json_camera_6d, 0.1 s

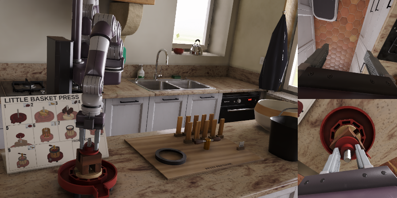R -216 168 1098, -10 96 26, 100 9 3, 41. L -381 -311 2080, -10 96 26, -50 -27 82, 94. Base. Camera 623, 10 -96 -26
{"right": {"position": [-0.216, 0.168, 1.098], "rotation": [-0.009, -0.258, 0.966, 0.995, 0.094, 0.034], "gripper": 0.041}, "left": {"position": [-0.381, -0.311, 2.080], "rotation": [-0.862, 0.049, -0.504, -0.497, -0.270, 0.825], "gripper": 0.094}, "base": [0.000, 0.000, 0.000]}

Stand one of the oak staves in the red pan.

{"right": {"position": [-0.212, 0.141, 1.091], "rotation": [-0.013, -0.259, 0.966, 0.995, 0.092, 0.038], "gripper": 0.041}, "left": {"position": [-0.381, -0.311, 2.080], "rotation": [-0.862, 0.048, -0.504, -0.497, -0.270, 0.825], "gripper": 0.094}, "base": [0.000, 0.000, 0.000]}
